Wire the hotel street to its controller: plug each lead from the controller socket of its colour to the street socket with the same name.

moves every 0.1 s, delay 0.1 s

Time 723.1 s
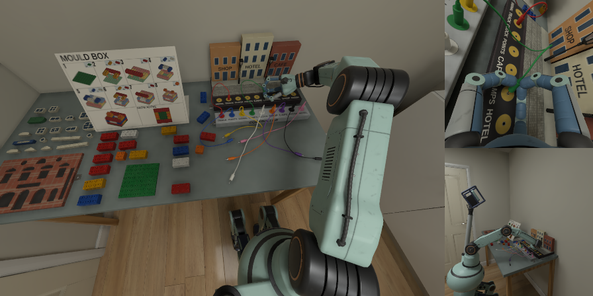C560 R552622402418553520511481598005t500487632i507507631m495509631e577553316

R510504501493504492500t500511494m507490492
R509504501493503490500i491492492
R507505501494502489500t500511494i491492493
R503503501496501489500
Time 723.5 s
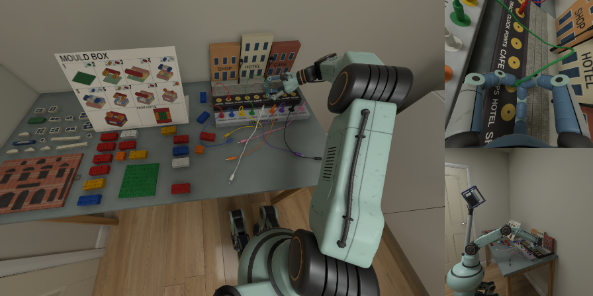C560 R556622402425564518515490598006t500486633i507506631m495509631e576551315

R501503500498500488500m506490493
R500503500499499490500
R500504500499499492500
R501504501499499495500
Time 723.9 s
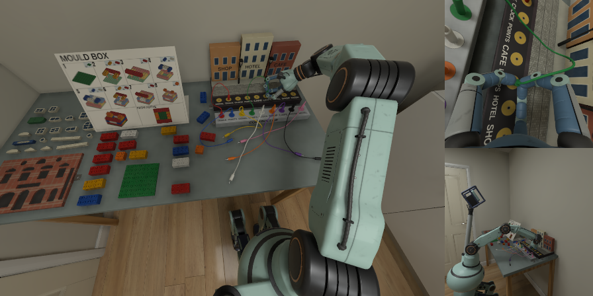C560 R556623402435574516513491599006t500486634i507506631m496509631e573548314

hold
hold
hold
hold
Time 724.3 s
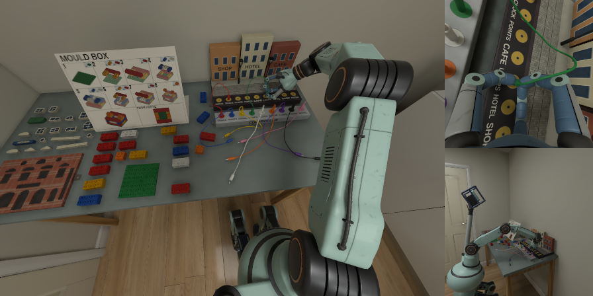C560 R556623402437576515512491599006t500486634i507506631m496509631e572548314

hold
hold
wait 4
R500500500t500511493i492494494m505493494
R500499500500500499500t500506495i497497497m501496497
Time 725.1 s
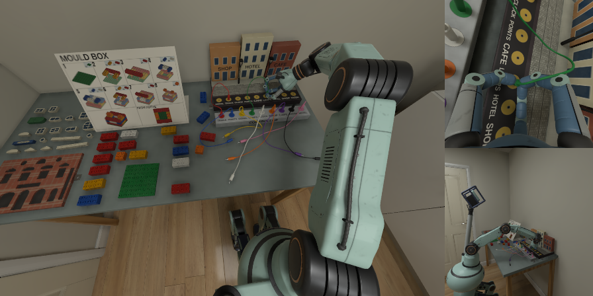C560 R556623402437576515512491599006t500486634i507506631m496509631e572548314

R500498500499500496500t500500498i504501501m494500500
R500498500498500491500t500497499i508502502m491502502
R499497500496500482500t500497499i509502502m491502502
R498496500494500473500t500497499m492499501
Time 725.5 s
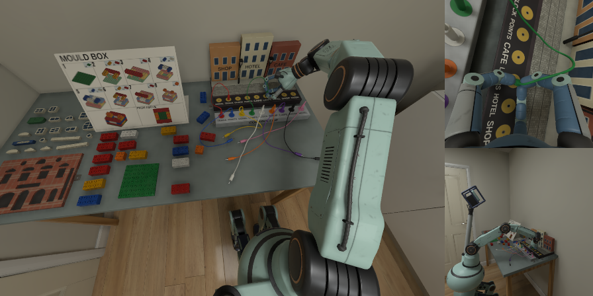C560 R556623402442581513512492599011t500485633i510507631m492509631e570547314

R497495500492500467500t500499500i502501500m496498500
R497493501492500465500
R498493501494500472500
R499495501496500481500
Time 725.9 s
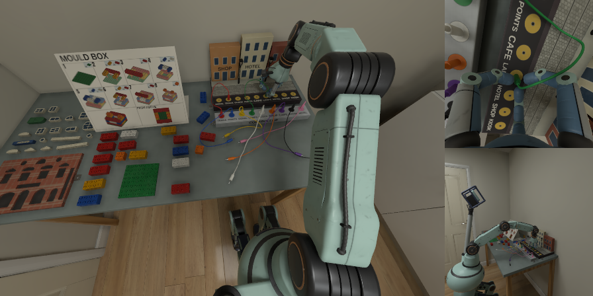C560 R557621402483598504509498600019t500482633i516508632m485508632e559545314

R500497500498500490500
hold
hold
hold
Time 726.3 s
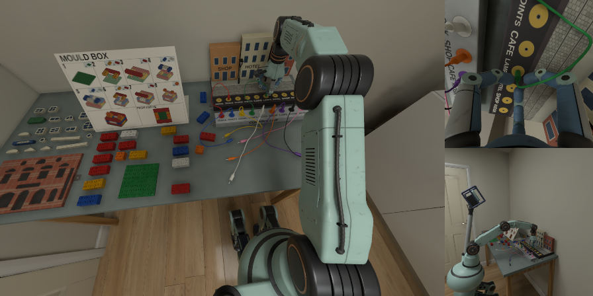C560 R557620402500600501509499600019t500483633i515509632m485508632e554547315

hold
R500501500t500506500i496498500m504498500
R500502500
R500503500t500505500i496498500m504498500
Rt500505500i496498500m504498500
R500503500t500504500i496498500m504498500
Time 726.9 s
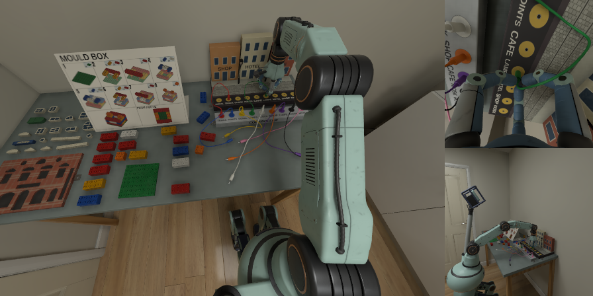C560 R557621402500600500509500600010t500488633i512507632m488507633e554547315

R501504500t500499500i496498500m504498500
R501507500t500498500i496498500m504497500
R500509500i496497500m500500499
R500512500499500500500t500503498i496498497m504498497
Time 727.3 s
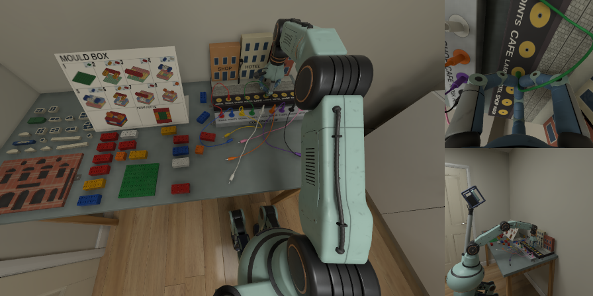C560 R557622402500600501509499600002t500490632i508504632m492504632e554547316

R500513500t500511493i488493489m513493489
R500513500t500517489i480489481m521489481
R500513500t500518487i478487478m523487478
hold
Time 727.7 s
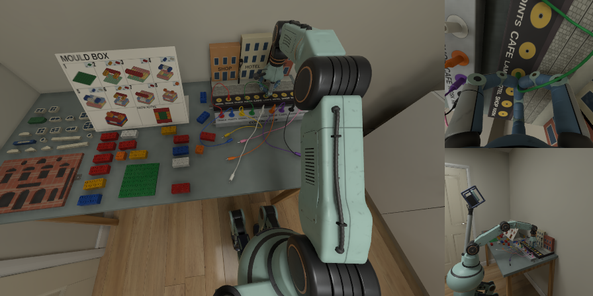C560 R557623402500600501509499600002t500490630i507504631m492504631e554547316

hold
R501506501
R501499501
R500498500
R500499500
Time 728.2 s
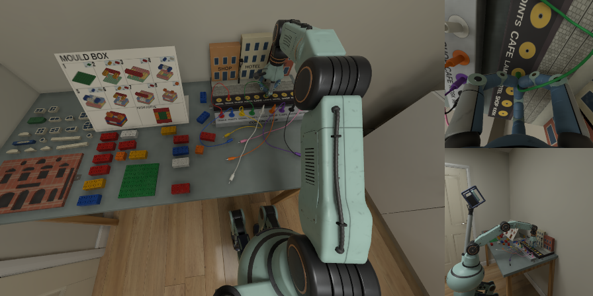C560 R557622402500600500509500600002t500490632i507504632m492504632e554547316

hold
Rt500519485i477487476m524487476
Rt500518485i478487476m523487476
Rt500512490i485491484m516491484
Rt500498498i500500495m501500495
Rt500487502i511506500m489506500
Rt500486502i514508501m487508501
Rt500489501i513507503m487508503
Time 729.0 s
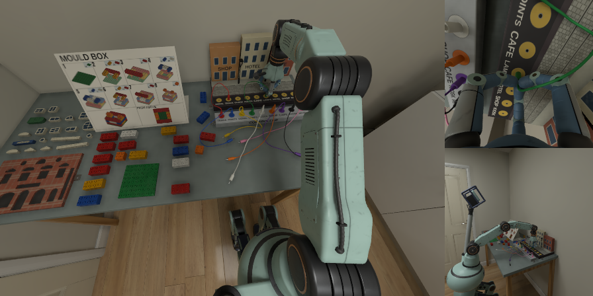C560 R557622402500600500509500600006t500487632i508505630m491505630e554547316

Rt500496499i506503501m494503501
Rt500500499m499501500
hold
hold
R500499500
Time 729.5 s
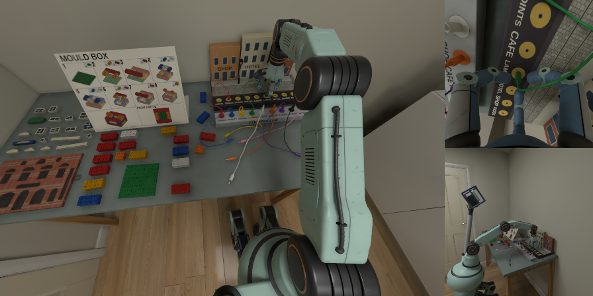C560 R557622402500600500509500600030t500477632i520511632m480512633e554547316

R500496500
R500492500
R500485500
R500479500
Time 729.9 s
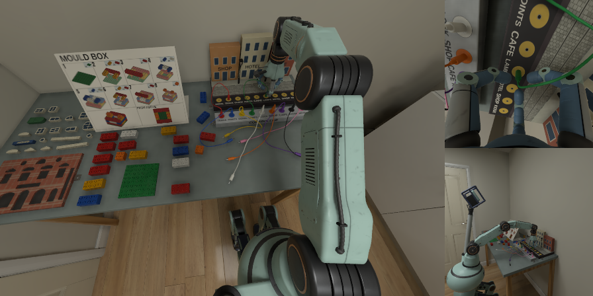C560 R557620402500600500509500600030t500477632i520511632m480512633e554547316

R500474500
R500472500
R500477500
R500486500
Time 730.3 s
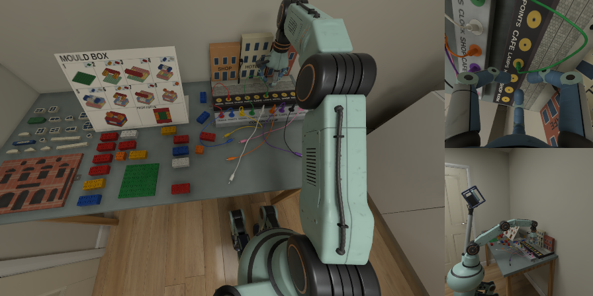C560 R557608402500600500509500600030t500477632i520511632m480512633e554546315

R500493500
hold
hold
hold
R488500485500512500500t500502499i497499499m503498499
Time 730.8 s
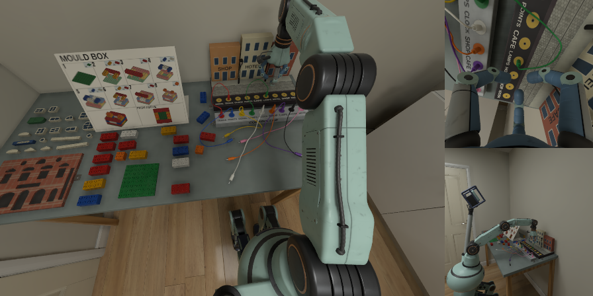C560 R557606402500600500509500600030t500477632i520511632m480512633e554546315

R475500470500524500500t500508496i490494494m510494494
R469498463500533499500t500504499i496498498m504497498
R470499464500539499500t500509496i489494493m511494493
R472500467500541500500t500500501i499500501m501499501
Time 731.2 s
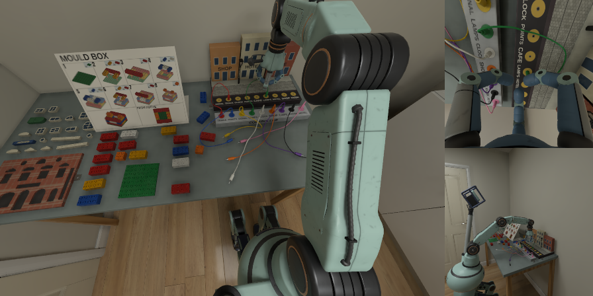C560 R548606392500600500539500592016t500483630i514508629m487508629e551533306

R474500469500541501500t500496503i504502504m495503504
R475500470500541500500
R476500471499541500500
R476499472499541500500m498501501
